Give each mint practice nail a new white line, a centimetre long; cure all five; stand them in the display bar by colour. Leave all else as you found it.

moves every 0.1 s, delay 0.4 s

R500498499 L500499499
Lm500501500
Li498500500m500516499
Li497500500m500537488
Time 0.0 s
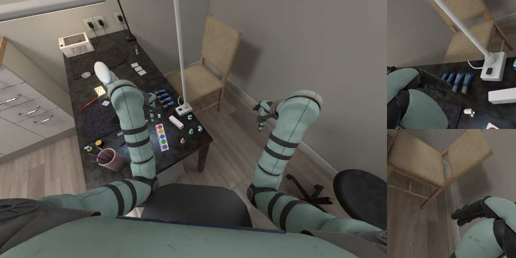C559 R565607327500600500507500600080t513490603i518589604m503590605e556618257 L459607338500600500493500400081t513510603i518411604m503410605e458616265 E504553

Li496500500m501547468
Li497500500m502535463
Lm501515474
hold
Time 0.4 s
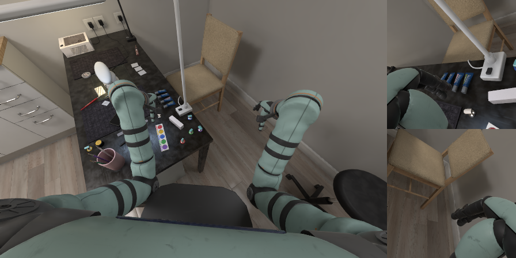C559 R565607327500600500507500600080t513490603i518589604m503590605e556618258 L459607338500600500493500400081t513510603i517411604m503421605e458616265 E504553

Lm500501495
Li500501500m500500496
L505502503t500494501i500506501e490502501
L512509509t500489501i500511501e476504503
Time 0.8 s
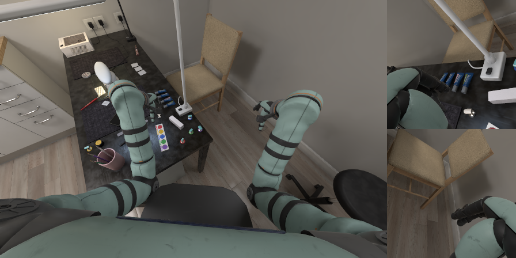C559 R565607327500600500507500600080t513490603i518589604m503590605e556618258 L459607338500600500493500400060t513510603i513411604m505463567e458616265 E504553

L520517514500499500500t500488501i500511500e465503506
L527523519t500488500e461500512
L530526522t500488500i500508499e462495518
L532527522501499499500t500488500i500511500e467489523
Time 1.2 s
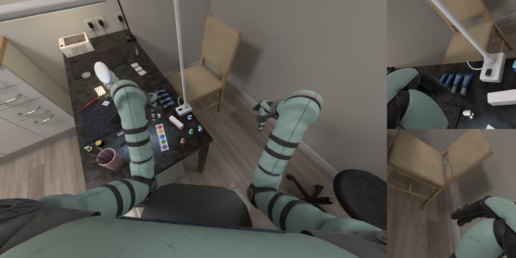C559 R565607327500600500507500600080t513490603i518589604m503590605e556618258 L461609339500600500493500400054t513507604i513418606m505463563e457616265 E504553

L532528522t500488500i500512500e476485525
L532528523t500491500i500505500e486483527
L529525521501499499500t500499500i500505500e497484525
R500499499 L526521518t500498500i499503500
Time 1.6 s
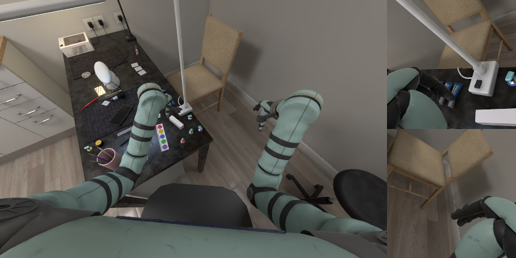C559 R565607327500600500507500600080t513490603i518589604m503590605e556617258 L473619348499600499494499400032t513492605i513430605m505463563e442616270 E504553

L521516514t500497499i500505499e508489515
L516511510t501486497i501514497m500500498e502489514
L509505506t500498500i500503500m501500500e499491511
L503501502500500499500t500493499i500507499m500500499
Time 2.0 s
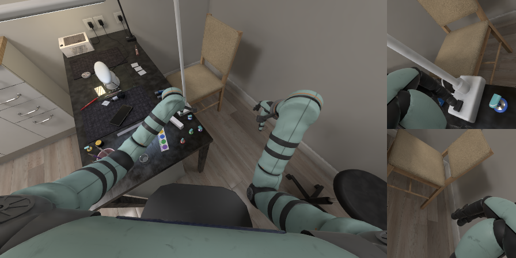C559 R565607327500600500507500600080t513490603i518589604m503590605e556618257 L487632358498600500496500400020t513483605i513439606m505464563e436609281 E504553

L500499499t499505501i499493501m500500501
hold
hold
hold
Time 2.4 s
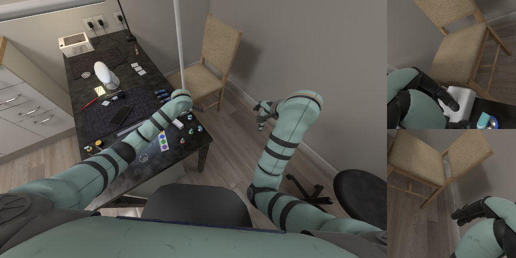C559 R565607327500600500507500600080t513490603i518589604m503590605e556618257 L492636362499600500496500400007t513475603i514448604m505464562e438605287 E504553

hold
L500497499
hold
hold
L500500498
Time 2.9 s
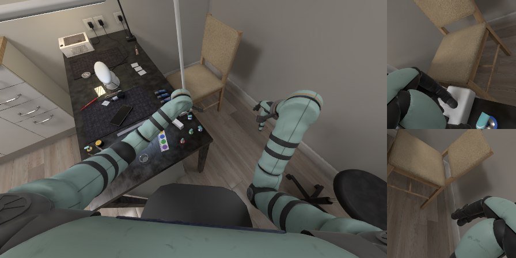C559 R565607327500600500507500600080t513490603i518589604m503590605e556618257 L492636362500600500496500400015t512480604i513441605m505464562e438605287 E504553

L502511498500502499500
L504522498500503499500
L503523498
L501520499
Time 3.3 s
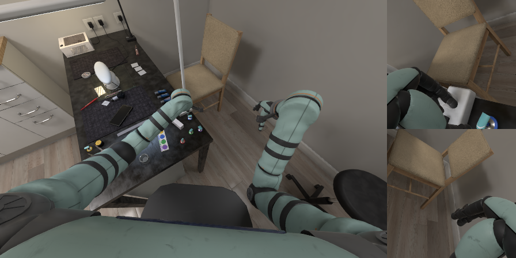C559 R565607327500600500507500600080t513490603i518589604m503590605e556618257 L492636362500600500496500400015t512480604i513441605m505464562e438605287 E504553

L500514499
L500509499501501500500
hold
L500500499500500500500
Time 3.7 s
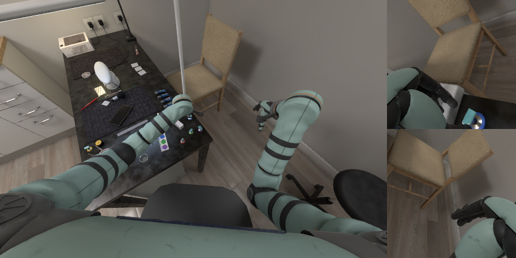C559 R565607327500600500507500600080t513490603i518589604m503590605e556618257 L494644361500600500493500400015t512480604i513441605m505464562e438606286 E504553

hold
hold
Lt500497500i500502500
Lt500495500i500504500
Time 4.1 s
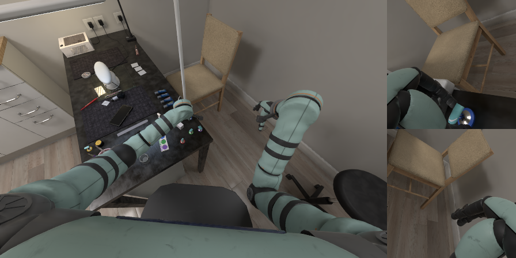C559 R565607327500600500507500600080t513490603i518589604m503590605e556618257 L494649361500600501493501400015t512480604i513441605m505464562e438606286 E504553

Li500504500
Lt500496500i500504500
Lt500497500i500504500
Lt500497500i500504500
Lt500496500i500505500
Li500505500
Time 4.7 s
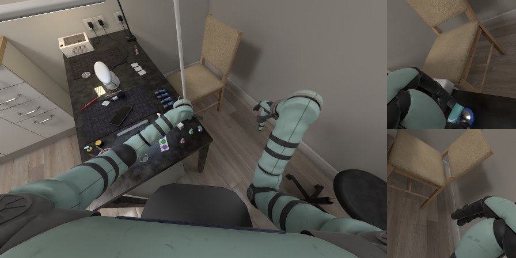C559 R565607327500600500507500600080t513490603i518589604m503590605e556618257 L494649361500600500493500400010t512476604i513444605m505464562e438606286 E504553

Lt500496500i501505500
Lt500496500i501505500
Lt500496500i501505500
Lt500498499i500504499m500500499
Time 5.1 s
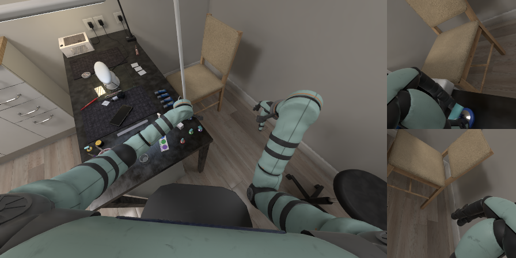C559 R565607327500600500507500600080t513490603i518589604m503590605e556618257 L494649361500600500493500400004t513473604i513449605m505464562e438606286 E504553

Li500504498m500500498
Lt501497499m500500497
Li500502499
Lm500500498
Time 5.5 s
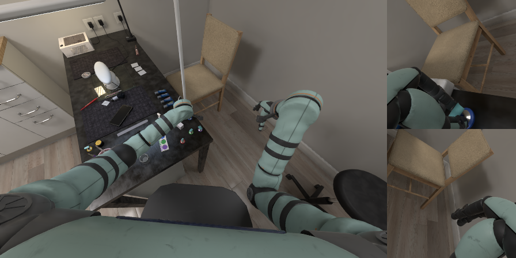C559 R565607327500600500507500600080t513490603i518589604m503590605e556618257 L494649361500600500493500400000t512470605i514453606m505464562e438606286 E504553

hold
Le498497504
L500498499e491490511
Le485483518
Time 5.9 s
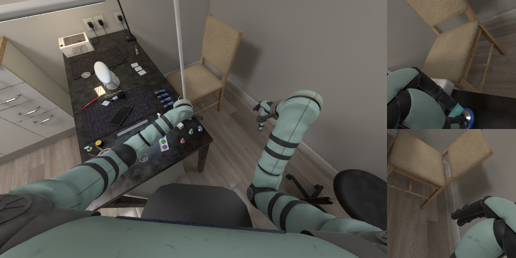C559 R565607327500600500507500600080t513490603i518589604m503590605e556618257 L494649361500600500493500400000t513470604i514454605m505463560e438606286 E504553

Le484478521
Le486476521
Le489474521
Le494481515
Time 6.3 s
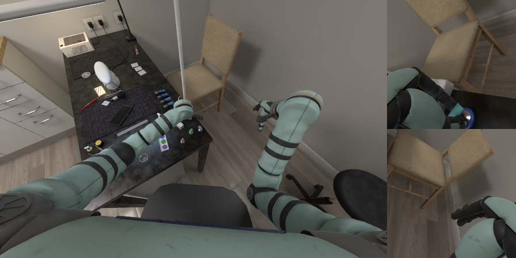C559 R565607327500600500507500600080t513490603i518589604m503590605e556618257 L494649361500600500493500400000t513470604i513453605m505463559e436604288 E504553

hold
hold
L498486499
L494475499
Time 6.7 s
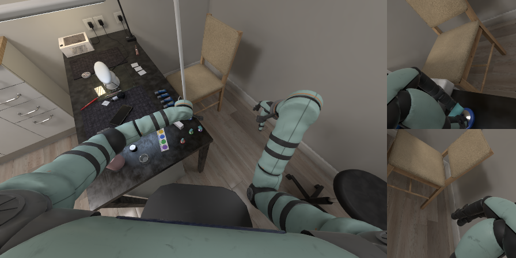C559 R565607327500600500507500600080t513490603i518589604m503590605e556618257 L494649361500600501493501400000t513470604i513453605m505463559e430594296 E504553

L483470499500501500500
L469469500
L458474499500501500500e461484497
L452480499500502500500
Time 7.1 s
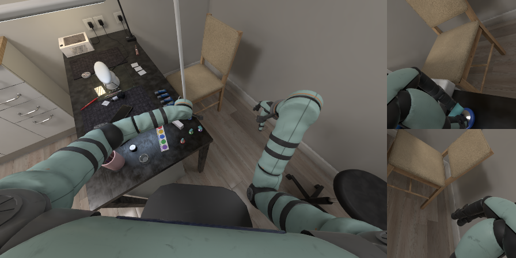C559 R565607327500600500507500600080t513490603i518589604m503590605e556618257 L494647361500600500493500400000t513470604i513453605m505463559e429592298 E504553

L449488499499502500500
L448493499499502500500
L448497499500502500500
L448498499500502500500
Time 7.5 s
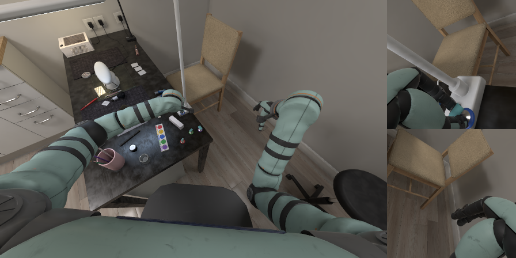C559 R565607327500600500507500600080t513490603i518589604m503590605e556618257 L482635361501600501492501400000t513470604i513453605m505463559e416587297 E504553

L448499499500502501500
L448498499500502501500
L449499499499502500500
L449499499500502500500
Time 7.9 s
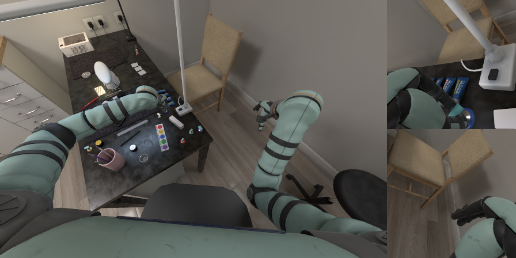C559 R566607327500600500507500600080t513490603i518589604m503590605e556618257 L459632361501600501488501401000t513470604i513453605m505463559e398581290 E504553

L449498499500502500500e481480484
L448498499e484480486
L449498499500502500500e487483487
L449499499
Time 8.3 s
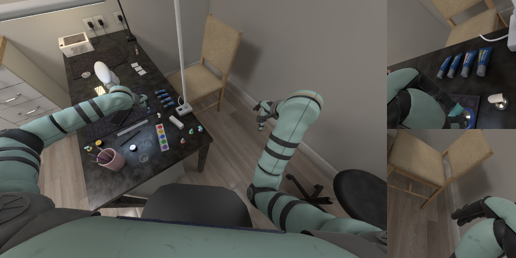C559 R566607327500600500507500600080t513490603i518589604m503590605e556618257 L436632361500600500485500401000t513470604i513453605m505463559e386574282 E504553

L448498499500502501500
L449499499500502501500
L449500499500502500500
L450503499500502500500
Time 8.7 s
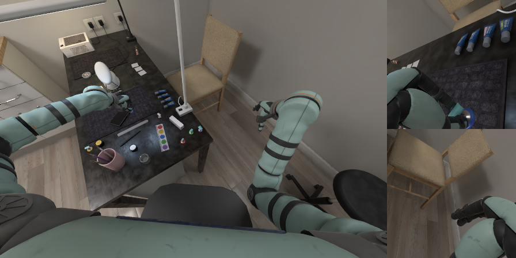C559 R566607327500600500507500600080t513490603i518589604m503590605e557618257 L413633361501600500482500402000t513470604i513453605m505463559e378566275 E504553

L451509498501502501500
L454515499501502501500
L461520499
L471523499500501501500
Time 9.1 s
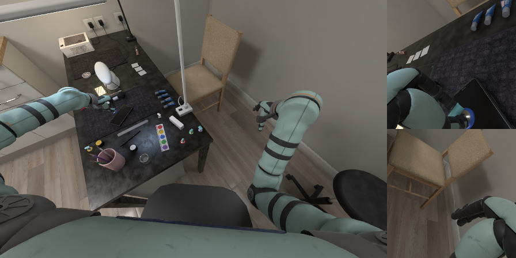C559 R566607327500600500507500600080t513490603i518589604m503590605e557618257 L390633361501600500479500402000t513470604i513453605m505463559e375563271 E504553

L485520499
L496516499
L500511498
L502506499
